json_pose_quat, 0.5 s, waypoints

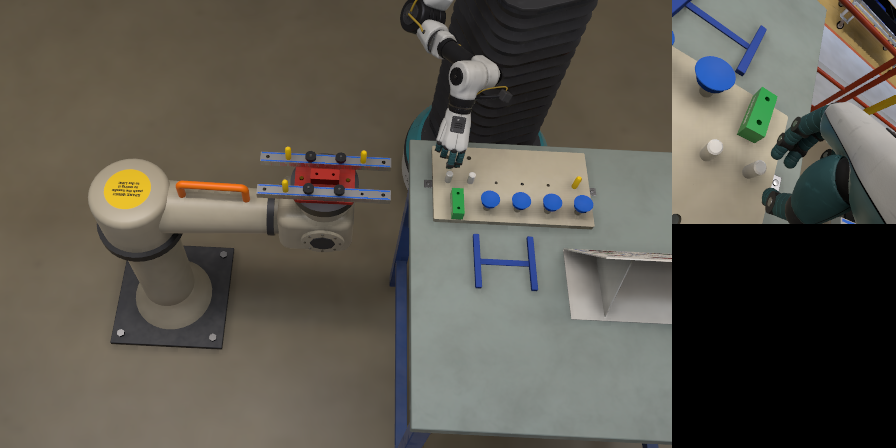R 433 -411 956, -4 -1 -100, 89 -46 -3, 28, tips 15 26 124, 24 68 126, 6 68 126, -10 40 66, -21 39 60. Base. Camera 1327 -1050 2524, -44 16 -88, 30 95 2
{"arm": {"position": [0.433, -0.411, 0.956], "rotation": [0.006, -0.855, -0.518, 0.018], "gripper": 0.028, "thumb": [0.015, 0.026, 0.124], "index": [0.024, 0.068, 0.126], "middle": [0.006, 0.068, 0.126], "ring": [-0.010, 0.040, 0.066], "little": [-0.021, 0.039, 0.060]}, "base": [0.000, 0.000, 0.000]}

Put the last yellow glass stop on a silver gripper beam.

{"arm": {"position": [0.492, -0.275, 0.950], "rotation": [0.000, -0.559, -0.829, 0.009], "gripper": 0.029, "thumb": [0.015, 0.025, 0.124], "index": [0.024, 0.069, 0.126], "little": [-0.021, 0.039, 0.059]}}
